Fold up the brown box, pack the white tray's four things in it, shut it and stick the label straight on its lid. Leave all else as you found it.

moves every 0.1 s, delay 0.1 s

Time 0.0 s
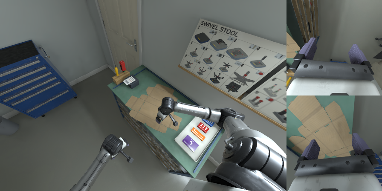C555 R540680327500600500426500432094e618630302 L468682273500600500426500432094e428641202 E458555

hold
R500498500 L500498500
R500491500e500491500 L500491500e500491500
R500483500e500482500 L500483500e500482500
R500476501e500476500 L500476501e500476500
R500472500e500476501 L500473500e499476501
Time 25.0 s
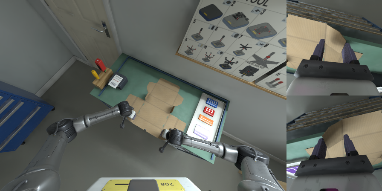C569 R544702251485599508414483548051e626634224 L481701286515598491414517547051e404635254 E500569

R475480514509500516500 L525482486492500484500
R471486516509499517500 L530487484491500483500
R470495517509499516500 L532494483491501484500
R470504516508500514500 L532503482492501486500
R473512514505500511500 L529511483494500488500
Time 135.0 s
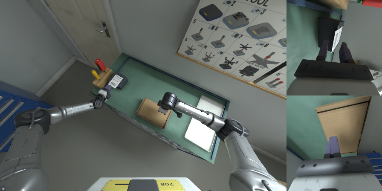C569 R539679294500600500452500412000e610632254 L436692343532534588518406529034e387614262 E500569

L501500501500500499503
hold
hold
hold
L504500506500500500497
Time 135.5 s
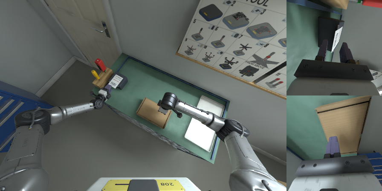C569 R539679294500600500452500412000e610632254 L436692343532534588517406529037e387614262 E500569

L508500513500500500495
L511499517
L510499516
R500500500 L506500510
hold
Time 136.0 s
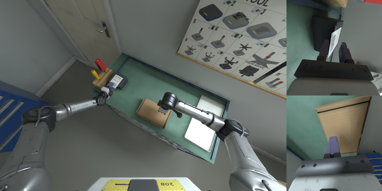C569 R539679294500600500452500412000e610632254 L440692350532534588517406529032e392616265 E500569

hold
L500500499500500500468
hold
hold
hold
hold
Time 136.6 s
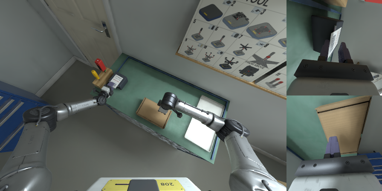C569 R539679294500600500452500412000e610632254 L440692350533534588517406529020e392616265 E500569

hold
hold
hold
hold
hold
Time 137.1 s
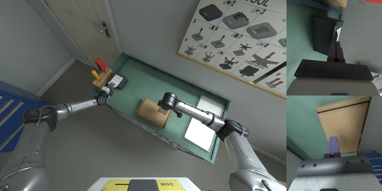C569 R539679294500600500452500412000e610632254 L440692350533534588517406529000e392616265 E500569

L500497500
L498486497e490488501
L495473493
L488466481
L484466473
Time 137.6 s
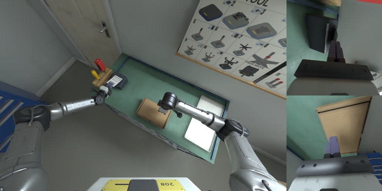C569 R539679294500600500452500412000e610632254 L438683346532534588517406529000e384609263 E500569

L488477480
L496491492500501500500
hold
L501500501
L503500498
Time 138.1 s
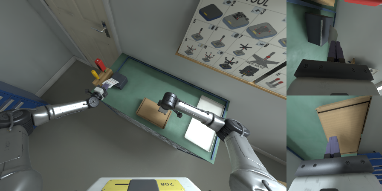C569 R539679294500600500452500412000e610632254 L435677341533534588518406530000e378604259 E500569

R498500501 L519500488501500500500e505502504
R497500503 L537501477501499499500e509506506
R496500504 L547501471501499499500
R495500504 L548501470
R494500504 L548500470501499499500
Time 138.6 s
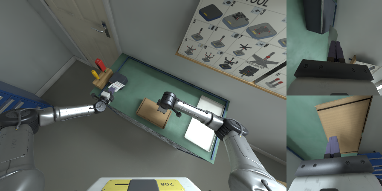C569 R537679296500600500452500412000e608632256 L452678330532533589517406529000e382608262 E500569

R495500504 L548500471502499499500e520519507
R496500504 L548501470e523520508
R495499504 L548501471e525521507
R494499504 L547502470501500499500e528523505
R495500504 L547501471502499499500e531524504
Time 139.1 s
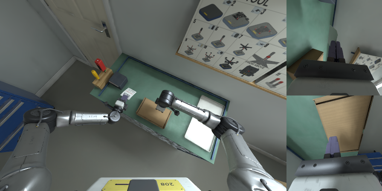C569 R534679298500600500452500412000e606633257 L477678315532530590515405527000e395619265 E500569

R496500504 L548501470e534526502
R495500504 L548501471501500499500e535526501
R494499504 L548502471501500499500e538526499
R494499504 L548502471501499499500e541525497
R496500504 L548502471501499499500e543525494
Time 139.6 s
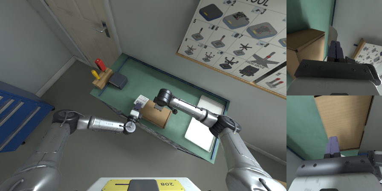C569 R532679300500600500452500412000e603633259 L502679300531528591514404525000e413632265 E500569

R496501504 L548503472502499499500e543523492
R495501504 L544505473e542521490
R495503503 L538507475e538518489
R497510502 L521514480501500500500e523514488
R499517500 L504520486501500499500e509510488
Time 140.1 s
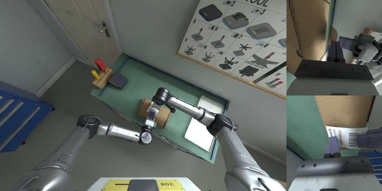C569 R530681301500600500452500412000e600634260 L522682287530525592512403523000e433643260 E500569

R500520500 L495525491e502508489
R500520500 L495525494e503507491
R501512500 L498516497501500500500
R500504500
hold
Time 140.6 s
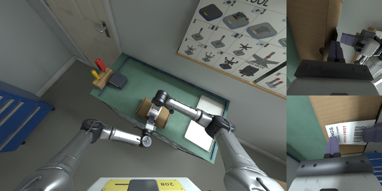C569 R530688301500600500452500412000e599635259 L520691284530524592512403521000e434645256 E500569

hold
L500500500
hold
R500506500
R500518500
R500524500
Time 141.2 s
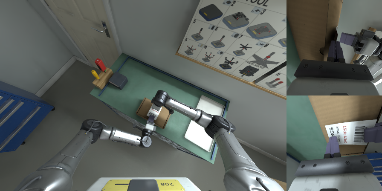C569 R530691302500600500452500412000e599636258 L520691284530524592512403521000e434645256 E500569

R500522499
R500514500 L500500500500500500510
L500500500500500500509
R500512499
hold
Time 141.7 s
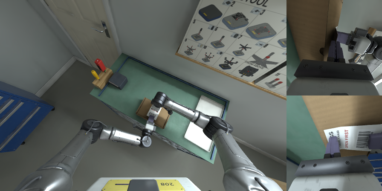C569 R530695302500600500452500412000e597637257 L520692284530524592512403521004e434645256 E500569

hold
hold
L496498494
L490495485
R499507498 L481492480499501500500
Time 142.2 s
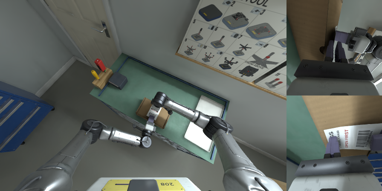C569 R530695302500600500452500412000e597637257 L519690281530524592512403521009e432646255 E500569

R498498496 L472489481496503501500
R493495487 L464487491494505501516e459484507
R487496476 L459485502494506501500e453475513
R487504476 L457485513494506501539e451469515
R492513486 L457486518493506502500e451465513
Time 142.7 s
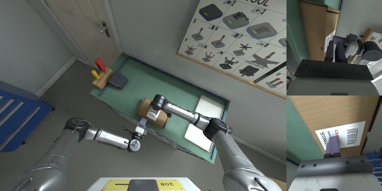C569 R526694294500600500452500412000e597639255 L501684278537533587515406529016e411637258 E500569

R498514496 L459486520493506502540e453462511
L460487522493506501540e456461508
R500512499 L468491516494504501536e467469505
L484495508
R498506496
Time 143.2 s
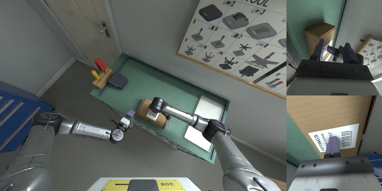C569 R525695293500600501452501412000e597640254 L485678287543542580520409537061e393621262 E500569

R496497491
R491494483 L499500499
R488497478
R489505481
R494513489
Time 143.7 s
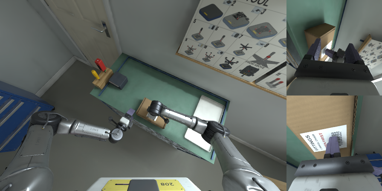C569 R521695285500600500452500412000e595642252 L485678287543542580520409537070e393621262 E500569

R498513497
R500511500
hold
hold
R500507499
R500499499
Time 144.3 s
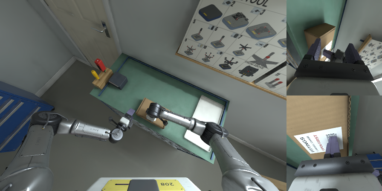C569 R521695285500600500452500412000e595642251 L485678287543542580520409537070e393621262 E500569

R500496499
R500496500
R501498501
hold
hold
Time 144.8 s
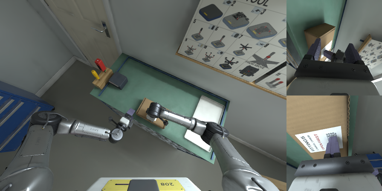C569 R521694285500600500452500412000e595642252 L485678287543542580520409537070e393621262 E500569

R508482497500500500515
R518465493500500500530
R531462489
R539472485500499500540
R544481482499500500540
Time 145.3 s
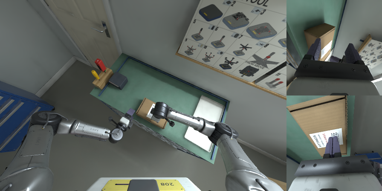C569 R532681281500600501452500412009e607637249 L485678287543542580520409537070e393621262 E500569

R547486481499500500540
R548490482499500500540e546474479
R545492483500500499533
R529496489
R511499495
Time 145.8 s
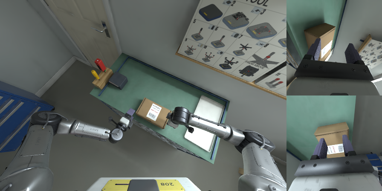C569 R553676272500600500452500412054e628626239 L485678287543542580520409537070e393621262 E500569

hold
hold
hold
hold
hold
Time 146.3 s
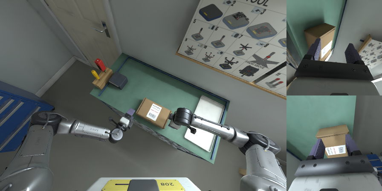C569 R554676272500600500452500412060e628626239 L485678287543542580520409537070e393621262 E500569

hold
hold
hold
hold
hold
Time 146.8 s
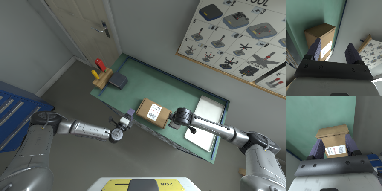C569 R554676272500600500452500412060e628626239 L485678287543542580520409537070e393621262 E500569

hold
hold
hold
hold
hold
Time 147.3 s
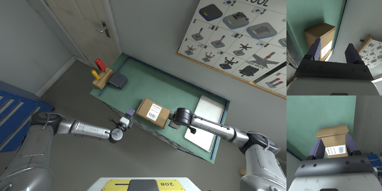C569 R554676272500600500452500412060e628626239 L485678287543542580520409537070e393621262 E500569

done
